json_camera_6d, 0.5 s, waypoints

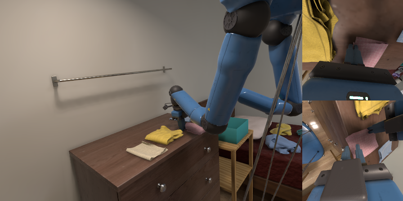R 289 131 907, -39 79 48, -54 -62 57, 20. L 184 163 995, 21 94 28, 67 -34 65, 4. Base. Camera 558, -10 -98 -18
{"right": {"position": [0.289, 0.131, 0.907], "rotation": [-0.744, 0.038, -0.667, -0.543, -0.615, 0.571], "gripper": 0.020}, "left": {"position": [0.184, 0.163, 0.995], "rotation": [-0.709, -0.054, 0.703, 0.674, -0.345, 0.654], "gripper": 0.004}, "base": [0.000, 0.000, 0.000]}

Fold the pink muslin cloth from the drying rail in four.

{"right": {"position": [0.289, 0.131, 0.908], "rotation": [-0.746, 0.041, -0.664, -0.544, -0.614, 0.572], "gripper": 0.020}, "left": {"position": [0.184, 0.160, 0.996], "rotation": [-0.709, -0.052, 0.704, 0.674, -0.343, 0.654], "gripper": 0.000}, "base": [0.000, 0.000, 0.000]}
